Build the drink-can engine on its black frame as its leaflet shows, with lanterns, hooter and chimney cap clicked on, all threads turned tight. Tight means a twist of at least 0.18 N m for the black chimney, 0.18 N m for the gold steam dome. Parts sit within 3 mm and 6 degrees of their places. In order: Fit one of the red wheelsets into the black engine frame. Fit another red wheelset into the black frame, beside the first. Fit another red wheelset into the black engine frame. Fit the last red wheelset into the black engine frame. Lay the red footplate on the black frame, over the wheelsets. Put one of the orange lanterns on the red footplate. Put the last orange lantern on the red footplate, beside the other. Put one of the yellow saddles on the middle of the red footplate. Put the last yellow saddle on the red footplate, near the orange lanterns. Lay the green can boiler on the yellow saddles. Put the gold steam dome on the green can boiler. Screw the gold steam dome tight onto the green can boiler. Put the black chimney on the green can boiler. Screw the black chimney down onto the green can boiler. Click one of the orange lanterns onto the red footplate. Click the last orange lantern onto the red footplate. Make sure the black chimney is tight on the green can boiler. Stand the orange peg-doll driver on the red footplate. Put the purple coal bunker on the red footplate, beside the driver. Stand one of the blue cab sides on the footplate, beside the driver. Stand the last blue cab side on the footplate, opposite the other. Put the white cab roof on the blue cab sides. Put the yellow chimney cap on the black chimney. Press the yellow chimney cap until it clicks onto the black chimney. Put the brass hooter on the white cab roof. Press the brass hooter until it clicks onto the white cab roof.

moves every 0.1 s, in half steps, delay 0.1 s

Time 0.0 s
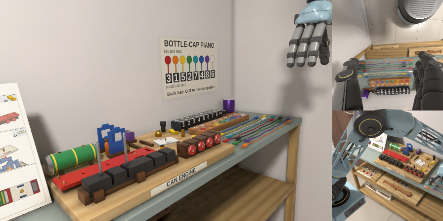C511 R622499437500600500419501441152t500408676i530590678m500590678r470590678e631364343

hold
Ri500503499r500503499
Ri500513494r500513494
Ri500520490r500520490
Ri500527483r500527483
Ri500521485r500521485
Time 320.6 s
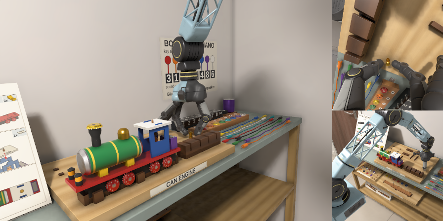C511 R519555441501600501409500541021t500477676i530624657m500521678r470625657e556402370

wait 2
Rt500503500m500497500
Rt500505500m500495500
hold
Rt500505500m500495500
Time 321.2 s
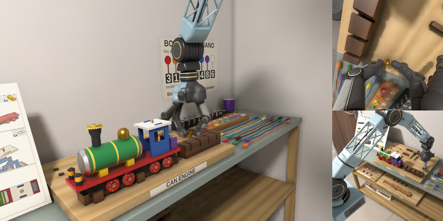C511 R519555441501600501409500541017t500479676i530624657m500519678r470625657e556402370

Rt500505500m500495500
Rt500505500m500499500
Rt500509496i500497503m500485493r500497503
Rt500518491i500494505m500470484r500493506
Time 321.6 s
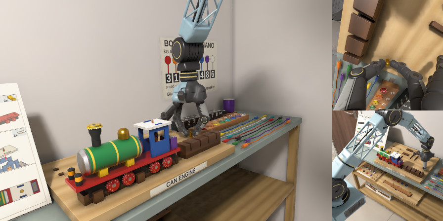C511 R519555441501600501409500541010t500483676i530624657m500516679r470625657e556402370

Rt500525486i500493506m500459475
Ri500492506m500460476r500492506
R500488500t500524487i500492506m500459476r500492506
R500468498i500492506r500492506
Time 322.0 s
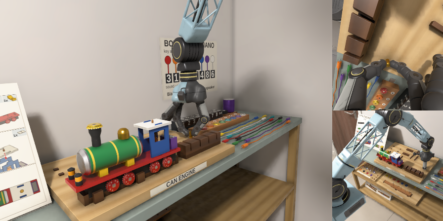C511 R519555441501600501409500541006t500486675i530617663m500515677r470617663e556402370

R493444487i500492505r500492505
R485430469i500492505r500492505
R474428450500500502500i500492505r500492505e496438446
R467432435500500502500i500492505r500492505
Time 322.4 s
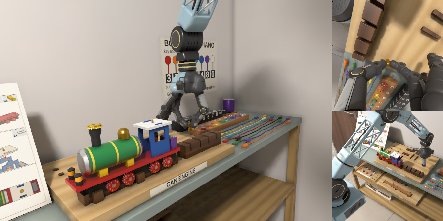C511 R518545438500600502409500541006t500486674i530607670m500515677r470607670e557394365

R462440423500500502500i500492504
R459450417500500502500
R459458413
R457462411500500502500t500523488i500497501
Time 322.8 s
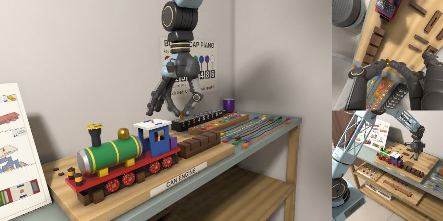C511 R510532422498600503409497541006t500486674i530598675m500515677r470600675e555381351

R455466411
R454468409500500502500
R454474409500500502500
R456478407500500502500
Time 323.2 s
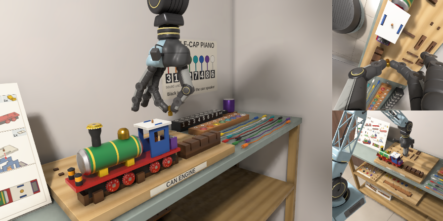C511 R501524403496600504409495541006t500486674i530595676m500515677r470599675e553372338

R461484417500498502500
R466492431500498502500
R478498454
R490500481
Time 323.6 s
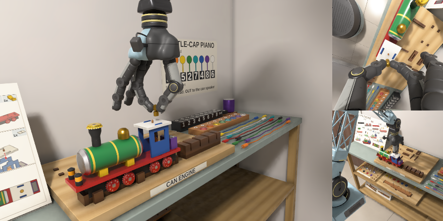C511 R492521385495600505409493540006t500486674i530595676m500515677r470599675e551367328

hold
R500500502
hold
R500502502498500502500
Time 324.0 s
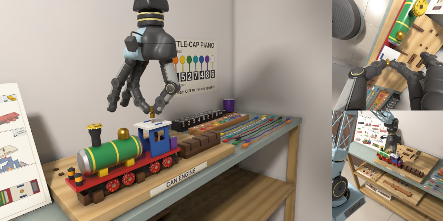C511 R491521383495600504409493540006t500486674i530595676m500515677r470599675e551367326

R500506506494500504500
R501506508495500506500
hold
hold
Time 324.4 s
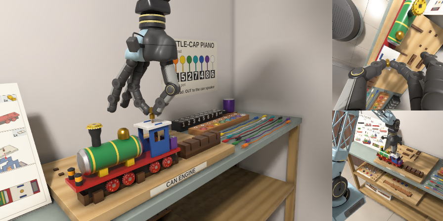C511 R491522384492600502409492540006t500486674i530595676m500515677r470599675e553367329

hold
hold
R500502502
R500504500
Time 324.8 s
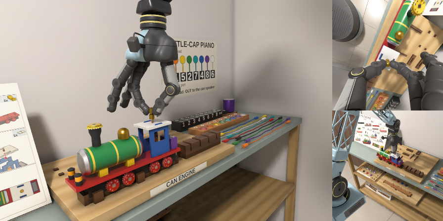C511 R491522383491600501409492540006t500486674i530595676m500515677r470599675e553367330

R502506500
R502506500
R500508500
R500508500
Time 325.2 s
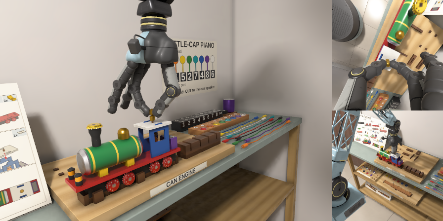C511 R491523383491600502409491540006t500486674i530595676m500515677r470599675e553368330

R500506500
hold
hold
Rt500512495m500477490
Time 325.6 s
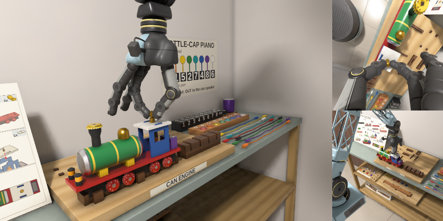C511 R491524383491600501409491540006t500486674i530595676m500515677r470599675e552368331

Rt500499500m500499500
Rm500501500
hold
Rt500500499
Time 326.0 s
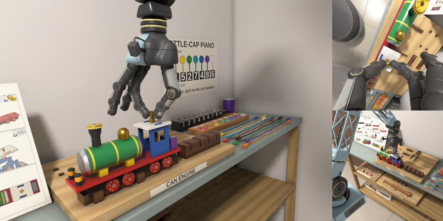C511 R491524383491600502409491540010t500484675i530595676m500517678r470599675e552368331

Rt500499500m500500499
Rt500496500m500503500
Rt500496500m500503500
hold
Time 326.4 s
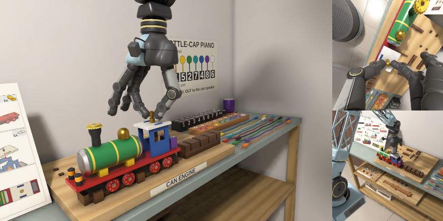C511 R491524383491600501409492540014t500482675i530595676m500519678r470599675e552368331

Rt500497501i500514493r500512492
R500486500i500520489m500501500r500518488
R500460500t500498501i500520488r500519487
R502454498i500515489r500514490
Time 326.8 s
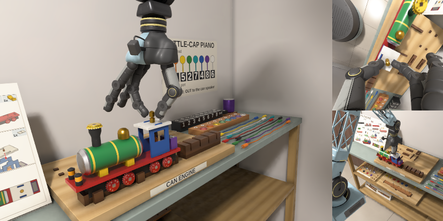C511 R491522384491600501409491540019t500479675i530610668m500520678r470612667e552368330

R502472500i500511492r500508493
R500494500500500498500t500499500i500507494r500504496
Rr500503497
Ri500502498
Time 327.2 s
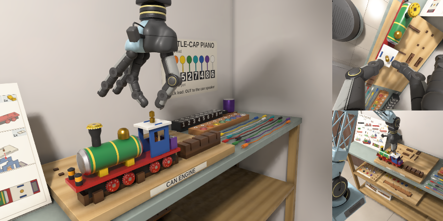C511 R491517383492600502409492540020t500478676i530623658m500521678r470623658e555365328

Rt500503500m500497500
Rt500504500i500501499m500495500
Rt500504500
R500500500t500504500m500495500
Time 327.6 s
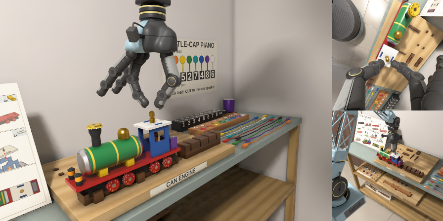C511 R491517383492600502409492540014t500480676i530624657m500518678r470624657e555365328

Rt500504500m500495500
Rt500504500m500495500
Rt500504500m500495500
Rt500504500m500495500
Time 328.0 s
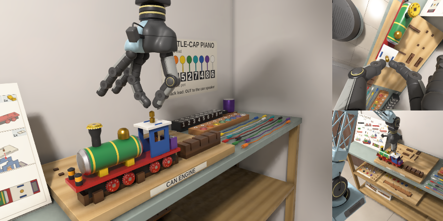C511 R491517383492600502409492540004t500484676i530624657m500512678r470624657e555365328

Rt500504500m500495500
Rt500504500
R498504500500500496500t500502500m500499499
R494508502499500486500t500507497i500498502m500488495r500498502
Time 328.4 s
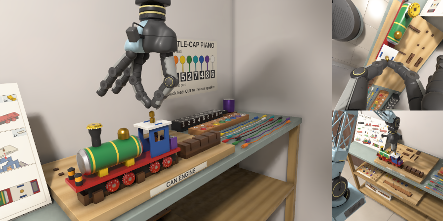C511 R491517383492600502409492540000t500488676i530624657m500508679r470624657e555365328

R492512501499500484500t500503499i500493506m500494498r500493506
R492514501499500490500i500493506r500493506
R500514500i500492506m500495498r500492506
R502514500i500492506r500492506
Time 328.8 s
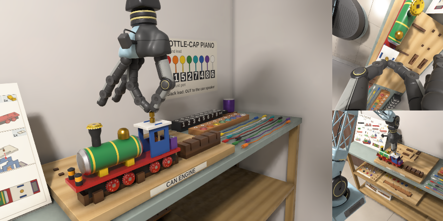C511 R490520384501600501408500540000t500488676i530618662m500508678r470618662e549369328

R500514500t500505498m500491496
R500518500i500499501m500492497r500499501
R502520500i500502498r500502498
Ri500503497r500503497
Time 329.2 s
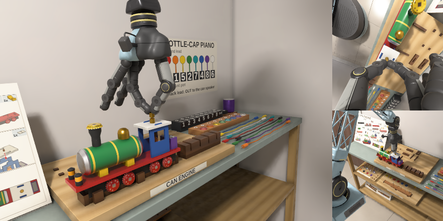C511 R490521384500600501408500540000t500488676i530613666m500507678r470613666e548369328

R502510498i500503498r500503498
R500496500
R500482500
R500472500
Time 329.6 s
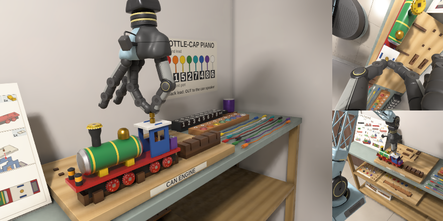C511 R490520384501600501408500540000t500488676i530616664m500507678r470617664e548369328

R502472498t500505498m500491496
R500486500t500506498m500490496
Rt500507497i500499501m500489495r500499501
Ri500498501m500488495r500498501
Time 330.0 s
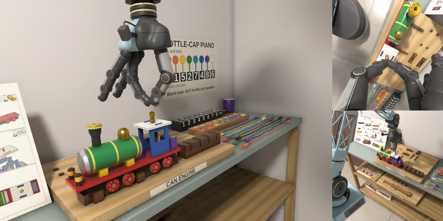C511 R490516384500600501408500540000t500488676i530616664m500507678r470616664e550367326

Rt500508497i500498502m500487494
R502496498t500504498i500499500m500491496r500500499
R504488496t500488501i500504497m500510500r500505496
R507480493t500471501i500505496m500532501r500509493
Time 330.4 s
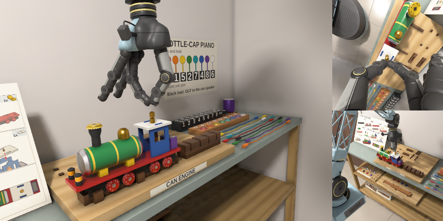C511 R490515384501600501408500540000t500488676i530614666m500507678r470615665e550367326

R509476491t500465500m500535501
R511474489t500474499m500529500r500506495
R511470487i500505495
R513468485i500505496
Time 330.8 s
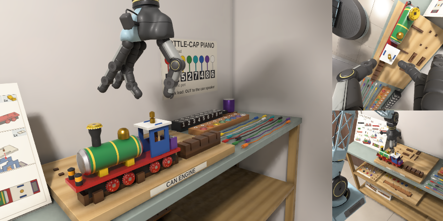C511 R492510381500600501408500540063t500456676i530620661m500542679r470624658e553364323

R515468483i500505496
R515468485t500499500
R515468485i500503497
R513472485
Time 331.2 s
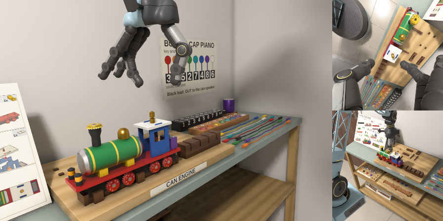C511 R495503378500600501408500540070t500453676i530624657m500545678r470625657e558359319

R511476487
R511480489
R511484489
R507490491
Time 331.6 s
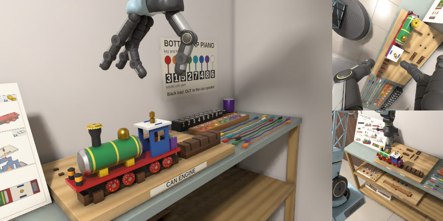C511 R497498375500600501408500540070t500453676i530625657m500546678r470625657e562356315

hold
R500500500
hold
hold
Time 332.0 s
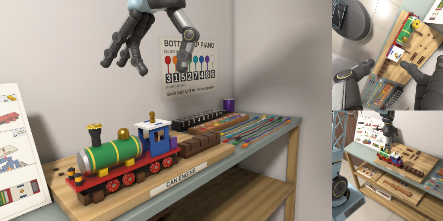C511 R498497375500600501408500540070t500453676i530625657m500546678r470625657e563355314

hold
hold
hold
hold
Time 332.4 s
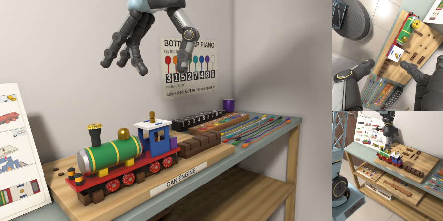C511 R498497375500600501408500540070t500453676i530625657m500546678r470625657e563355314

hold
hold
hold
hold
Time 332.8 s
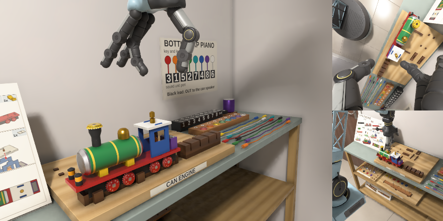C511 R498497375500600501408500540070t500453676i530625657m500546678r470625657e563355314

done
